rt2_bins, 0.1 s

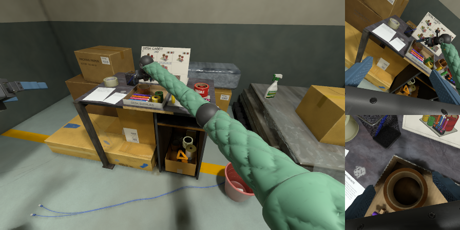R 1137 66 90, 59 21 -78, 34 -94 0, 110. L 602 386 288, 90 -21 -38, -8 -94 33, 110. Base. Camera 149 -9 486, 80 -12 -59, -14 -99 0

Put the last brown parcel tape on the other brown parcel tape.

0 128 129 120 128 128 128 0 128 128 128 128 128 128 0 128 128 128
